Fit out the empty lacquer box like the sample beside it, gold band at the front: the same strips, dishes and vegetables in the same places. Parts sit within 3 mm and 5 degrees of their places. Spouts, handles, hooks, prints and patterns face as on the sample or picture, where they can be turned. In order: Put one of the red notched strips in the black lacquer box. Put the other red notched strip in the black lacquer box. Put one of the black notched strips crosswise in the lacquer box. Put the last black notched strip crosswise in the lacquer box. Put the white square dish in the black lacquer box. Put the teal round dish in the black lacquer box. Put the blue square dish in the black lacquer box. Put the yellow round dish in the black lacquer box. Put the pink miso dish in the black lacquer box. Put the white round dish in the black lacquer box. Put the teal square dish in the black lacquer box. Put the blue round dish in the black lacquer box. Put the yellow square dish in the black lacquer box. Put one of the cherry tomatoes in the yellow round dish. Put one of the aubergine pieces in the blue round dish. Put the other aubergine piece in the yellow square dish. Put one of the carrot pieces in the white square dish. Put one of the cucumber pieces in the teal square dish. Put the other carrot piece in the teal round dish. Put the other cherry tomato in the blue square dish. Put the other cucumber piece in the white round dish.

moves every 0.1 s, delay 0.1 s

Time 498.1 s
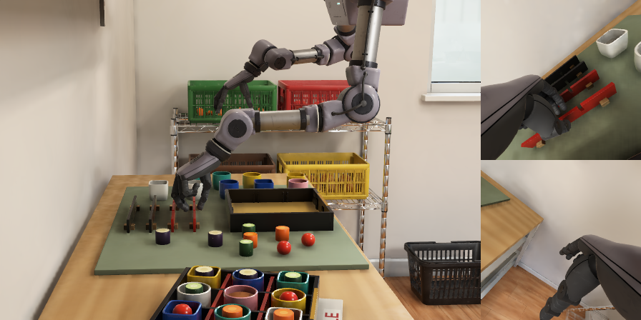C511 R492575827500600500400500492096t515488623i526605624m505606625r484606622l460602603e593521857 L469612648500600500600500508019t515470624i522436625m505436625r489460566l473462560e571551669

hold
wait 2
Lt501491500i499506500m500507501
hold
Li499506500m500508499
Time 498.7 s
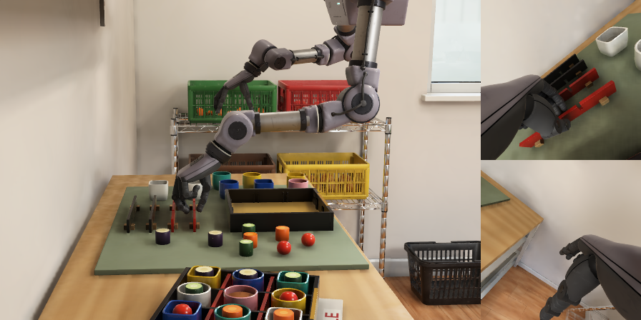C511 R492575827500600500400500492096t515488623i526605624m505606625r484606622l460602603e593521857 L469612648500600500600500508008t516464624i522440626m505441626r489460566l473462560e570551669

Li499508499
Lt501496500
Lt501494499i500505498m500504499
Lt502491498i499507497m500505499
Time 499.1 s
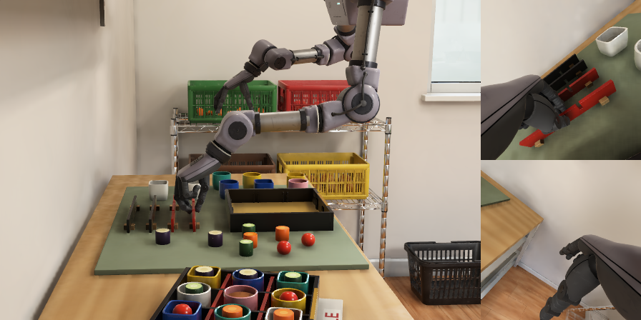C511 R492575827500600500400500492096t515488623i526605624m505606625r484606622l460602603e593521857 L469612648500600500600500508003t516463625i521445625m505445625r489460566l473462560e571551669

Lt502490498m500505499
Lt502488497i499510496m500505499
Lt502486495i499511495m500504498
Lt502488496i499511495
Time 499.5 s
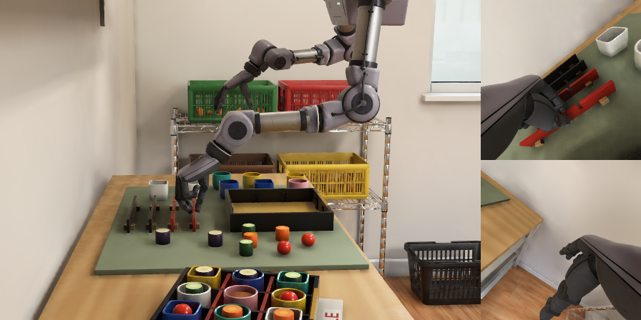C511 R492575827500600500400500492096t515488623i526605624m505606625r484606622l460602603e593521857 L469612648500600500600500508001t516463626i521447624m505446626r489460566l473462560e571551669

hold
L500498500
L500489500
L500477500
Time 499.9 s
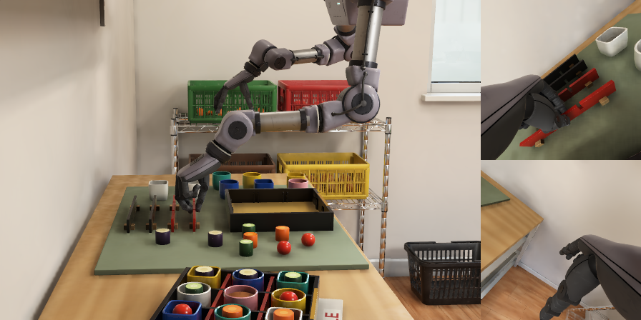C511 R492575827500600500400500492096t515488623i526605624m505606625r484606622l460602603e593521857 L469610648500600500600500508001t517463625i521447624m505447625r489460566l473462560e571551669

L500461500
L505453500
L524464501
L544483503
